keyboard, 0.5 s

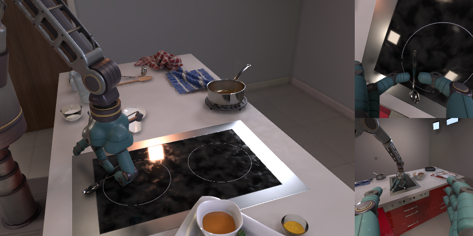R -851 253 599, 99 13 -7, -8 7 -99, 202, tips 0 -119 232, 37 116 235, 0 116 235, -37 116 235. L -236 624 753, -8 99 8, 70 11 -70, 23, tips 0 27 207, 37 -160 210, 0 -24 210, -37 -164 206. Camera 633, -3 49 87, 100 6 0

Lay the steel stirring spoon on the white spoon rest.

L> a1 f4 w1
